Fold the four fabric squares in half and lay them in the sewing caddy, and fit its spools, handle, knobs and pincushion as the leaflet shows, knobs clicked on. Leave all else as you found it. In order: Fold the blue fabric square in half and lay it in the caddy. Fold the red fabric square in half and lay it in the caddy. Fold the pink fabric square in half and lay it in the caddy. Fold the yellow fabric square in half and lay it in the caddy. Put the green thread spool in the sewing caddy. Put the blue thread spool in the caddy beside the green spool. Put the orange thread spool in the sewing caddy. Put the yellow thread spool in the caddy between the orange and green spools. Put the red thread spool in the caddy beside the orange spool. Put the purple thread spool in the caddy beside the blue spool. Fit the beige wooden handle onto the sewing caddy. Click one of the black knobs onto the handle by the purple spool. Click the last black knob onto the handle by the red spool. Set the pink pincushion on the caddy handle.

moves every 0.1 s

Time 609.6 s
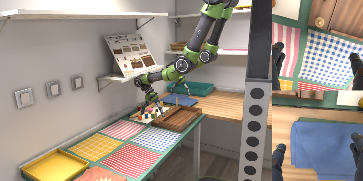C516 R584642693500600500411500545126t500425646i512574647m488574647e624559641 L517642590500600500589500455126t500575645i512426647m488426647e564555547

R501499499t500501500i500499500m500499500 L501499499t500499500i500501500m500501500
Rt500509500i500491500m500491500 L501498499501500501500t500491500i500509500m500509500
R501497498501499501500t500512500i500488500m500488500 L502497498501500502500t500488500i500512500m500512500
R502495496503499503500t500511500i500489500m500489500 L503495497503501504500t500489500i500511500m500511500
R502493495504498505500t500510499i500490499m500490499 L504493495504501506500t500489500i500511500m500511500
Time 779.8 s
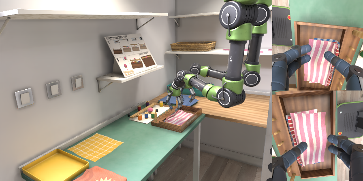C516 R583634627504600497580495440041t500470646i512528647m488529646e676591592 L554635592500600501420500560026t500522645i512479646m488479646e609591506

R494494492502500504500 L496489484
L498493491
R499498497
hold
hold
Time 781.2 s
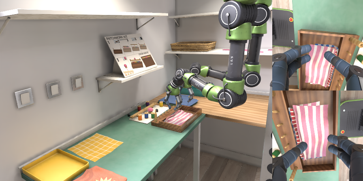C516 R578632622499600499580500440041t500470646i512528647m488529646e674591589 L550631585500600500420500560026t500522645i512479646m488479646e608591502

B508530500
B511537500
B512544499
B514550499
B515555500
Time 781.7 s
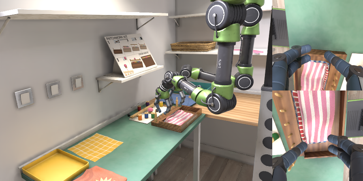C516 R558632608500600500580500440041t500470646i512528647m488529646e657591576 L531632571500600500420500560026t500522645i512479646m488479646e590591488

B516559500
B517562499
B518565499
B518567500
B519568500
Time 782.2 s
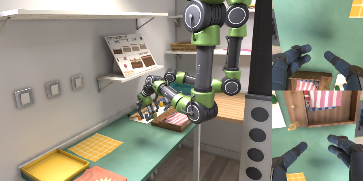C516 R530632585500600500580500440041t500470646i512528647m488529646e629591554 L502632548500600500420500560026t500522645i512479646m488479646e562591467

L501499499 B519568499
B519568499
B518566500
B517563500
B516560499
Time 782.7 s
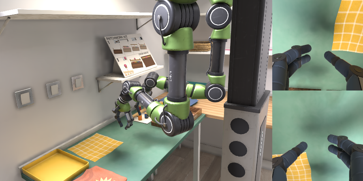C516 R502632565500600500580500440041t500470646i512528647m488529646e599591531 L475632528500600500420500560026t500522645i512479646m488479646e532591444

B515556499
B514550500
B512544500
B510538500
B509531500
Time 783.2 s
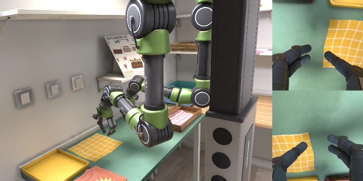C516 R479632547500600500580500439041t500470646i512528647m488529646e577591515 L452632510501600501420500560026t500522645i512479646m488479646e510591427

B507524500
B505517500
B502509500
hold
hold
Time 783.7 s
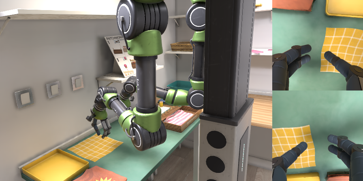C516 R474632544500600500580500439041t500470646i512528647m488529646e571591510 L447632507500600501420500560026t500522645i512479646m488479646e504591423

hold
hold
hold
hold
hold
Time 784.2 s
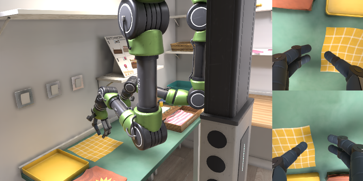C516 R475632544500600500580500439041t500470646i512528647m488529646e571591510 L447632507500600500420500560026t500522645i512479646m488479646e504591423

hold
hold
R500502500 L500502500t500505500i500495500m500495500
R497505501 L497505500t500508500i500492500m500493500
R493511501 L493511501t500507500
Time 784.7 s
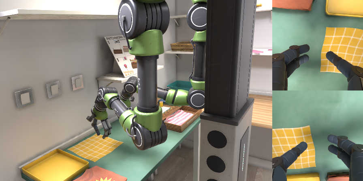C516 R474633544500600500580500439041t500470646i512528647m488529646e571591510 L446633507500600500420500560036t500527645i512474646m488474646e504591423

R490515503 L490515502
R487520504 L486520503
R484523506 L484523504
R483525507500499500500 L481525506
R481525508 L480525507
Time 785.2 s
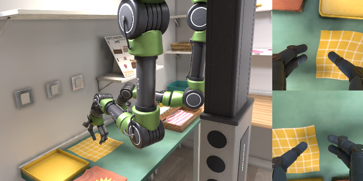C516 R468641546500600500580500440041t500470646i512528647m488529646e566591511 L440641509501600500420500560041t500530645i512471646m488472646e502591426

R481524509 L480524509
R481522510 L480522510
R481521511 L481520511
R480519513 L481519512
R480518514 L480518513
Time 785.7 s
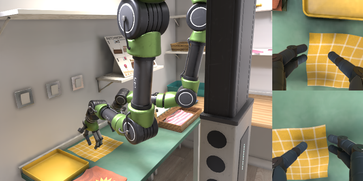C516 R460650551500600499580500440041t500470646i512528647m488529646e557590514 L432650513501600500420500560041t500530645i512471646m488472646e497590432

R479516515 L479517515
R479515516 L478515516
R478515516 L478514517
R477514517 L477513517500500501500
R477513518 L477513517
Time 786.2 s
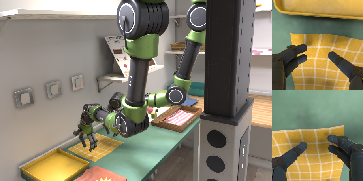C516 R451657558500600499580500440041t500470646i512528647m488529646e546587518 L422657520500600500420500560041t500530645i512471646m488472646e490588441

R478510517 L478511516
R480508515 L480508514
R485505511 L485505511
R490503508 L490503508
R495501504 L494501504
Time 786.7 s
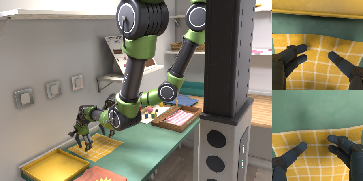C516 R444660563500600499580500440041t500470646i512528647m488529646e537583523 L416660525500600500420500560041t500530645i512471646m488472646e483584449

L498500502
hold
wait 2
R500501500 L500501499
R500502499 L500502499
R500505499 L500505499
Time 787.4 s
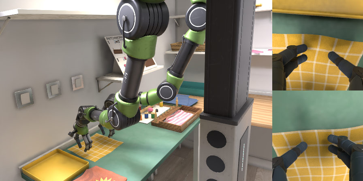C516 R443661563500600500580500440041t500470646i512528647m488529646e536583523 L415661526500600500420500560041t500530645i512471646m488472646e482584450

R501507499 L500507499499500499500
R501510500 L500510499
R501511500500500499500 L500511500
R500511500 L500512500
R500510499 L500510500
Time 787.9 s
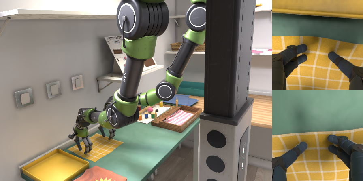C516 R443664563501600500580499440041t500470646i512528647m488529646e534582524 L415664526501600499420501560041t500530645i512471646m488472646e481583451

R500508499 L500508500
R501506499 L501506499500499499500
hold
Rt500499500
hold
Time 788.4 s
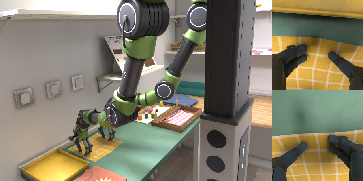C516 R443667563500600500580500440040t500471646i512528647m488529646e533581524 L415667526501600499420501559041t500530645i512471646m488472646e480582452

L501502499
hold
Lt500500501
hold
Rt500499500
Rt500505500i500495500m500495500 Lt500495500i500504500m500505500
hold
Lt500495500
Rt500505500i500495500m500495500 Lt500500499i500504500m500505500
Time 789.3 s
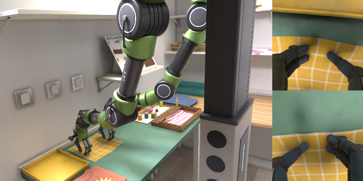C516 R443667564501600500580499440035t500473646i512527647m488524646e533581524 L414667526501600500420501559035t500527646i512475646m488476646e480582452

Rt500505500i500495500m500495500 Lt500501500i500504500m500505500
Rt500505500i500494500
Rt500505500m500495500 Li500504500m500505500
R502502499t500506500i500494500m500495500 Li500504500m500505500
Ri500499499 Lm500505500
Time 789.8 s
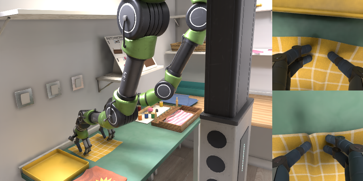C516 R443666563501600500580499440024t500479646i512523647m488517646e533581524 L414667526501600500420501559030t500529645i512480646m488483646e480582452

Rt500506499m500495500 Li500504500m500505500
Rt500506499m500495500 L502503498i500504500m500505500
Rt500501500m500495500 L502503498m500505500
Rm500495500 Li500504500m500505500
Rm500495500 L502502498i500504500m500505500
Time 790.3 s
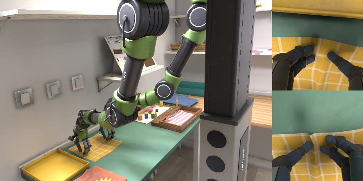C516 R443667563500600500580500440019t500481646i512524646m488511647e533581524 L414667526501600500420501559025t500529645i512485646m488489647e480582452

R502503499m500495500 Lm500505500
R502503499m500495500 Li500504501m500506500
Rm500495500 L501503499i500504501m500506500
Rm500495500 Li500504500m500502499
Rm500494500 Li500506500m500501499
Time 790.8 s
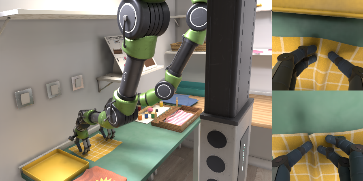C516 R443666563500600500580500440017t500480646i512524646m488505647e533581524 L415667526501600500420501559021t500529646i512490647m488493647e480582452

Rt500502499m500499499 L500502499i500506500
Rt500516494i500489497m500488494 L501502499i500506500
R501502500t500530485i500478492m500478487 Lt500485496i500511495m500511496
Rt500535478i500471488m500473483 Lt500471488i500521488m500522489
R501500500t500528481m500475484 Lt500462480i500529482m500529483
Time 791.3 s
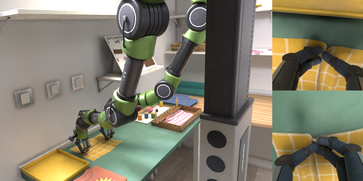C516 R443667563501600499580499440000t500494640i512507641m488500644e533581524 L415668526502600499420502559000t500514641i512503642m488504642e480582453

R502501499t500525484i500485494m500474484 Lt500471484m500523486
R502501499t500525484 L501499499t500476487i500520488
L501501499
Ri500486493m500473483 Li500521487m500520487
R501502500t500526483 L500503500t500475486m500520487
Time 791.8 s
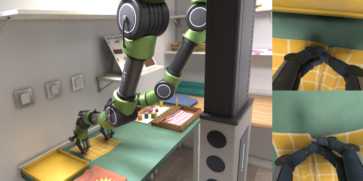C516 R443667563500600499580499440000t500494641i512506641m488500645e533581524 L415668526502600499420502559000t500512640i512504642m488505642e480582453

L500503499
L501504499m500520487
R502503500i500485493 L501503499
Rm500473483 Li500521487
hold
L501502499m500521486
R502502500m500472482
hold
Lt500474485i500521486
hold
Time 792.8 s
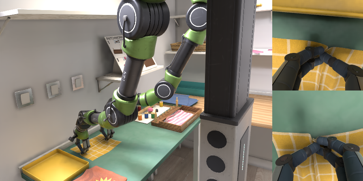C516 R443667563500600499580499440000t500496640i512507642m488499645e533581524 L415668526501600499420501559000t500513641i512504643m488506643e479582453

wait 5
R501503500
hold
hold
R502502500
hold
hold
hold
hold
R502500500 L501501499
R502498499 L501498499
R502494499 L502494498
R503490499 L503489498500501501500
R503484498t500525483i500484492 L504484498
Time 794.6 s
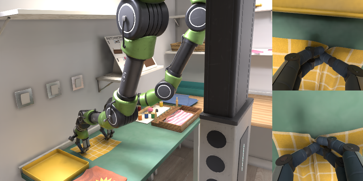C516 R443666563501600499580499440000t500495640i512507642m488499645e534582524 L415667526501600499420502560000t500513641i512504643m488506643e480583452

R503481498 L504481497
R503479498 L504479497
R503480498501500500500 L504479497
R502482498 L504480498
R502484498 L503482498
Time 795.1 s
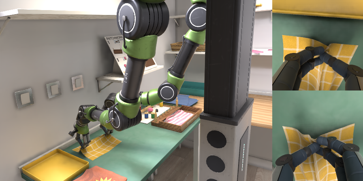C516 R444658562501600500580500440000t500495640i512506642m488499646e537583522 L416659525501600499420501560000t500513641i512504643m488506643e483585448

R502487499 L503486498500500501500
R502490499 L502490499
hold
hold
hold
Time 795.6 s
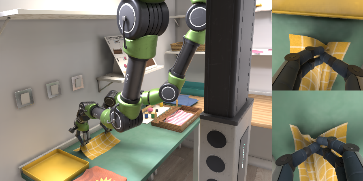C516 R444655562501600500580500440000t500495640i512506642m488499646e538584522 L417655525500600499420500560000t500513641i512504643m488506643e484585447

hold
R501496499 L502496498
R503493498 L504493497
R505487496 L506487495
R507483494 L508482494
R510477492 L511477492
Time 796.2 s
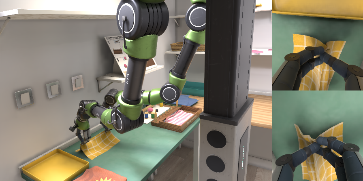C516 R445652561501600500580500440000t500495640i512506642m488499646e540585521 L418652524500600500420500560000t500513641i512504643m488506643e486586446

R512474491 L514474490
R514473490500500501500 L516472489501500499500
R515473489 L517473487
R516475488 L518475487
R517477487 L519477486
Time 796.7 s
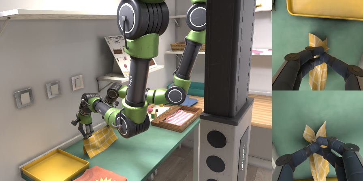C516 R450641557499600500580501440000t500495640i512506642m488499646e547587518 L424641519500600501420500560000t500513641i512504643m488506643e491588440

R519480486 L520479485
R520481485 L521481484
R522483484 L523482483
R524483483 L524483482
R525484482 L525484481
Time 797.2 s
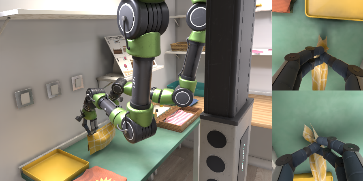C516 R458634551499600500580501440000t500495640i512506642m488499646e555589515 L432634513500600501420500560000t500513641i512504643m488506643e497590433

R526485481 L526485481
R527486480 L527487480
R527488479 L527488480
R528490479 L527490480
R528492480 L527491480
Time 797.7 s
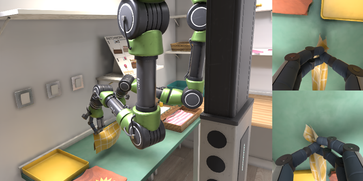C516 R469628543499600500580501440000t500495640i512506642m488499646e565591511 L443628505500600501420500560000t500513641i512504643m488506643e503591424

R527493480 L527493480
R527494480 L527494479
R527495480 L527495479
R527496480 L527496480
R528496480 L527496480
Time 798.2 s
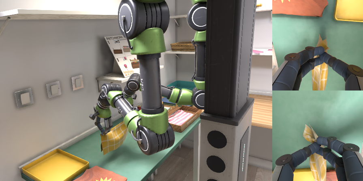C516 R479626535499600500580501440000t500495640i512506642m488499646e576591509 L453626497500600501420500560000t500513641i512504643m488506643e509590413

R527497480 L527497480
R525497482 L526498481
R522498484 L523499483
R517499488 L517499487
R513500491 L512499491
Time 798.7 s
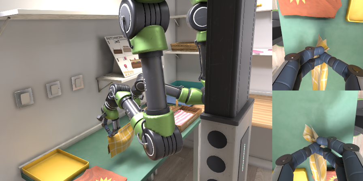C516 R489625528500600500580501440000t500495640i512506642m488499646e586590508 L463625490500600500420500560000t500513641i512504643m488506643e513588403

R508500494 L507499495
hold
hold
L501500499
hold
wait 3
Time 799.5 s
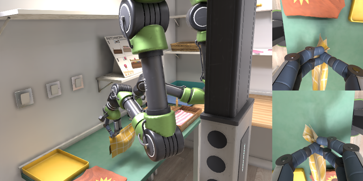C516 R491625527500600500580500440000t500495640i512506642m488499646e588589508 L465625489500600500420500560000t500513641i512504643m488506643e514588402

hold
B499498500
B498492500
B496483500
B494475500
B492468500
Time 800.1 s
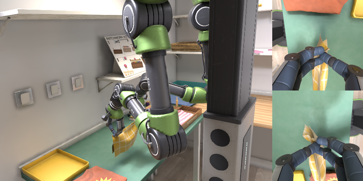C516 R495625530500600501580500440000t500495640i512506642m488499646e594589512 L469625492501600501420500560000t500513641i512504643m488506643e519588406

B490462500
R502499501 B488455500
B487450500
B486445500
B485441500
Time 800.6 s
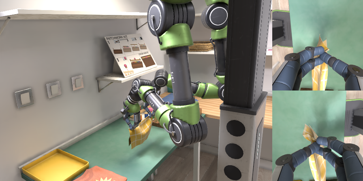C516 R516625547500600500580500440000t500495640i512506642m488499646e614589528 L490625509501600500420500560000t500513641i512504643m488506643e539588422

B483437501
B483434501
B482432500
B482431500
B482431500
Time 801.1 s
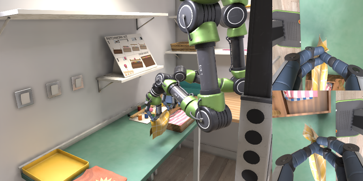C516 R545625570500600500580500440000t500495640i512506642m488499646e643589551 L520625532500600500420500560000t500513641i512504643m488506643e569588444

B483433500
B483435500
B483437500
B484440500
B486444500
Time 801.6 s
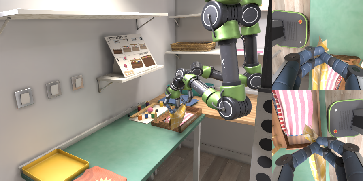C516 R574625592500600500580500440000t500495640i512506642m488499646e672589573 L549625554500600500420500560000t500513641i512504643m488506643e598588467

B487449500
B488455500
B490462500
B492468500
B494475500
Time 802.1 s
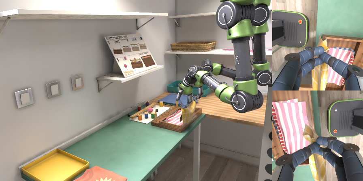C516 R594625607499600500580500440000t500495640i512506642m488499646e691589588 L568625569500600500420500560000t500513641i512504643m488506643e617588482

B496483500
B498491500
hold
hold
hold
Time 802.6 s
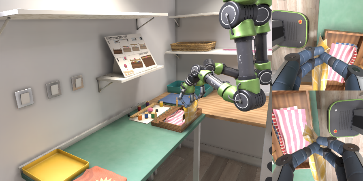C516 R597625610500600500580500440000t500495640i512506642m488499646e695589592 L571625572500600500420500560000t500513641i512504643m488506643e620588485

hold
hold
hold
hold
hold
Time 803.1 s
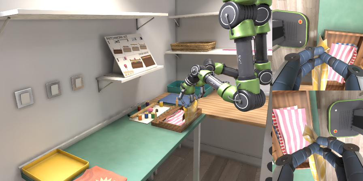C516 R597625610500600500580500440000t500495640i512506642m488499646e695589592 L571625572500600500420500560000t500513641i512504643m488506643e620588485

R503501500 L503501500
R507502502 L507503502
R514505504 L513505504
R519508507 L518508507
R522511509 L521511510
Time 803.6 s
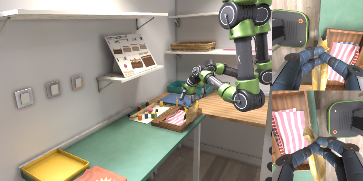C516 R600627611500600500580500440000t500495640i512506642m488499646e698588591 L574627573500600500420500560000t500513641i512504643m488506643e619588484

R524513511 L522513512
R522515512 L520515513
R519516512 L518516512
R515518511 L514517511500500500500
R511518509 L511517509
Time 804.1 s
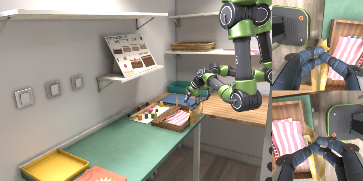C516 R608632616500600500580500440000t500495640i512506642m488499646e706586587 L581632578500600500420500560000t500513641i512504643m488506643e616588484

R507518507 L506518506
R502519505 L502519505
R496520506 L496520506500500500500
R491521508 L491521508
R486519511 L486519510
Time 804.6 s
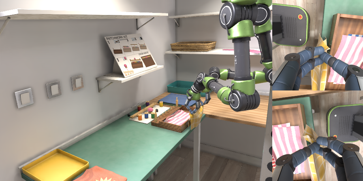C516 R609640618500600500580500440000t500495640i512506642m488499646e706586585 L583640581500600500420500560000t500513641i512504643m488506643e615589487

R484515512 L484516511
R482511513 L482511513
R481507514 L481507514
R480505515 L479505515
R479503516 L479503515
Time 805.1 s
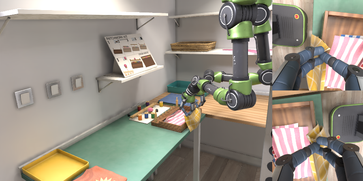C516 R602646624500600500580500440000t500495640i512506642m488499646e697588587 L576645586500600500420500560000t500513641i512504643m488506643e614590494

R478503516 L478503516
R478504516 L478504515
R479505515 L479505515
R480506515 L480506515
R481507515 L480507514
